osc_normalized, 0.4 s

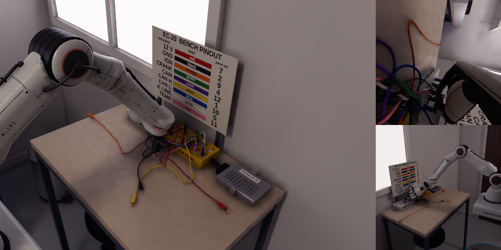R 810 205 77, 83 26 -49, -29 96 1, 0, tips 21 56 154, 26 77 156, 10 64 89, -14 60 80, -31 59 73. Base. Camera 57 -570 778, 65 51 -57, 65 -76 6

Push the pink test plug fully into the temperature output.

[-0.012, -0.005, -0.066, 0.000, 0.000, 0.000, 1.00, 0.000, 0.000, 0.000, 0.000, 0.000, 0.000, 0.000, 0.000, 0.000, 0.000, 0.000, 0.000, 0.000, 0.000, 0.000, 0.000, 0.000, 0.000]
